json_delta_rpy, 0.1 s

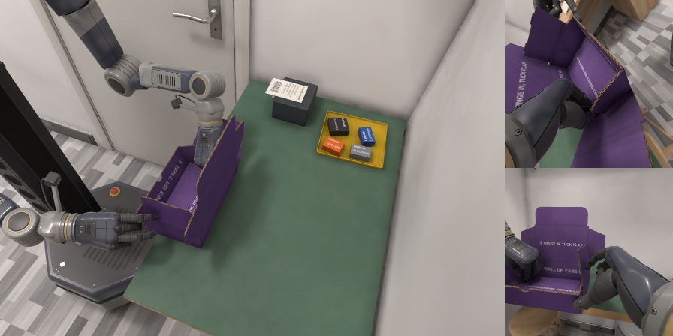R 442 -131 904, 55 61 -57, 79 -16 59, 48, tips 15 -6 124, 21 73 124, 6 40 64, -12 76 122, -21 37 55. L 515 89 840, 30 9 -95, -3 100 9, 0, tips 16 -38 124, 21 -50 126, 4 -49 125, -12 -46 120, -27 -48 108. Base. Camera 779 -390 1605, -19 56 -81, 94 35 2

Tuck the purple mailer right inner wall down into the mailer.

{"right": {"position": {"x": 3.5, "y": 3.7, "z": -0.3}, "rotation": {"roll": 0.0, "pitch": 1.2, "yaw": 2.3}, "grip": 0.46, "thumb": {"thumb_x": 1.0, "thumb_y": 2.7, "thumb_z": 0.3}, "index": {"index_x": -0.9, "index_y": 1.2, "index_z": 1.2}}}
